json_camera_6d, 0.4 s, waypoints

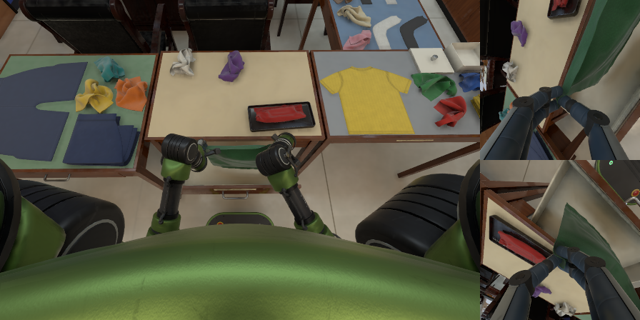R 142 -52 763, 0 -2 100, -70 71 1, 0, tips 0 -5 146, 12 3 148, -12 3 147. L -146 -48 761, 0 -37 93, 24 90 36, 0, tips 0 3 146, 12 -4 147, -12 -5 147. Base. Head 0 69. Camera 1638, 0 -36 -93
{"right": {"position": [0.142, -0.052, 0.763], "rotation": [0.710, 0.704, 0.012, -0.704, 0.710, 0.010], "gripper": 0.000, "thumb": [0.000, -0.005, 0.146], "index": [0.012, 0.003, 0.148], "middle": [-0.012, 0.003, 0.147]}, "left": {"position": [-0.146, -0.048, 0.761], "rotation": [0.970, -0.227, -0.086, 0.243, 0.903, 0.355], "gripper": 0.000, "thumb": [0.000, 0.003, 0.146], "index": [0.012, -0.004, 0.147], "middle": [-0.012, -0.005, 0.147]}, "base": [0.000, 0.000, 0.000], "head": [0.000, 1.198]}

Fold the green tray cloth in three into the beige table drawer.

{"right": {"position": [0.142, -0.030, 0.784], "rotation": [0.710, 0.704, 0.011, -0.704, 0.710, 0.010], "gripper": 0.000, "thumb": [0.000, 0.010, 0.138], "index": [0.012, -0.010, 0.141], "middle": [-0.012, -0.008, 0.142]}, "left": {"position": [-0.146, -0.028, 0.782], "rotation": [0.970, -0.230, -0.078, 0.243, 0.914, 0.324], "gripper": 0.000, "thumb": [0.000, -0.012, 0.138], "index": [0.012, 0.008, 0.141], "middle": [-0.012, 0.006, 0.142]}, "base": [0.000, 0.000, 0.000], "head": [0.001, 1.198]}
